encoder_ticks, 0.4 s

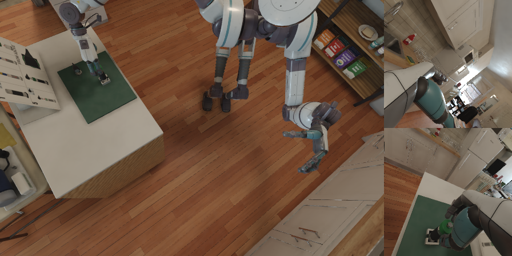R joints 52 135 -71 89 11 52 82, 339 -849 143, 1 -1 -100, 96 28 1, 45, tips 21 25 153, 30 91 155, 6 90 155. L joints 77 15 -10 120 41 -63 84, 790 33 361, 29 -96 -5, -95 -29 -11, 119, tips 21 13 152, 30 -130 154, 6 -130 154. Torso joints 289. Base. Camera 971 -439 1070, -33 9 -94, -3 99 11
2637,3582,1239,3062,2170,2639,2983,45,21,25,153,30,91,155,6,90,155,2927,2213,1937,3412,2517,1334,3006,119,21,13,152,30,-130,154,6,-130,154,289,0,0,2048

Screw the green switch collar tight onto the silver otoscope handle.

2597,3449,1380,2862,1949,3033,2677,45,21,25,153,30,91,155,6,90,155,2927,2213,1937,3412,2517,1334,3006,119,21,13,152,30,-130,154,6,-130,154,289,0,0,2048
